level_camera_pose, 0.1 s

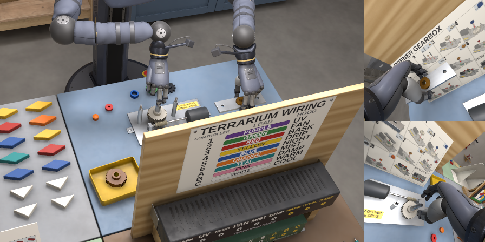R 112 1428 1253, 0 100 0, 8 0 -100, 36, tips 15 23 124, 23 74 126, 6 73 125, -10 40 65, -21 39 59. L 374 1349 1182, 1 100 -2, -37 2 93, 39, tips 15 -19 124, 24 -72 126, 6 -73 125, -10 -43 56, -22 -42 51. Camera 1571, 10 78 62, 99 -13 0
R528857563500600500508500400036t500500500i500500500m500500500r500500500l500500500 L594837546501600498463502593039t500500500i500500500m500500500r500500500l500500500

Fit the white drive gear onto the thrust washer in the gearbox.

R526851566500600500510500401041t500495501i500501500m500502500r500500501l500500501 L593837546501600498463502593024t500480496i499510498m500508498
